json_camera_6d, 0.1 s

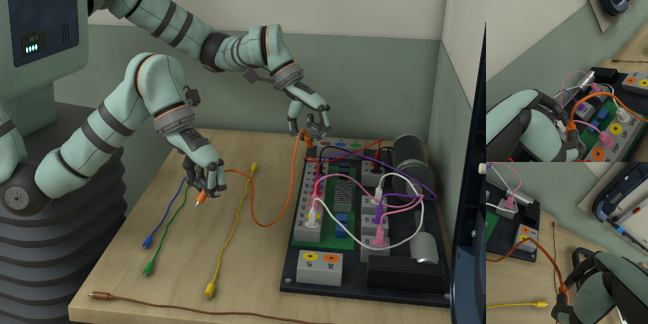R -60 54 1096, 0 89 45, 71 32 -63, 3, tips 15 27 91, 16 47 93, 5 38 53. L 125 -38 1291, -2 98 19, -91 -9 41, 3, tips 17 -27 91, 17 -47 92, 5 -37 53. Base. Camera 1484, 1 -92 -40
{"right": {"position": [-0.060, 0.054, 1.096], "rotation": [0.709, -0.317, 0.630, 0.705, 0.317, -0.634], "gripper": 0.003, "thumb": [0.015, 0.027, 0.091], "index": [0.016, 0.047, 0.093], "middle": [0.005, 0.038, 0.053]}, "left": {"position": [0.125, -0.038, 1.291], "rotation": [-0.425, 0.166, -0.890, -0.905, -0.095, 0.414], "gripper": 0.003, "thumb": [0.017, -0.027, 0.091], "index": [0.017, -0.047, 0.092], "middle": [0.005, -0.037, 0.053]}, "base": [0.000, 0.000, 0.000]}

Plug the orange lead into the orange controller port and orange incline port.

{"right": {"position": [-0.043, 0.050, 1.129], "rotation": [0.677, -0.365, 0.639, 0.736, 0.307, -0.604], "gripper": 0.000, "thumb": [0.017, 0.047, 0.079], "index": [0.020, 0.029, 0.078], "middle": [0.005, 0.038, 0.053]}, "left": {"position": [0.129, -0.033, 1.293], "rotation": [-0.437, 0.029, -0.899, -0.893, -0.139, 0.429], "gripper": 0.000, "thumb": [0.017, -0.035, 0.087], "index": [0.017, -0.039, 0.087], "middle": [0.005, -0.038, 0.053]}, "base": [0.000, 0.000, 0.000]}
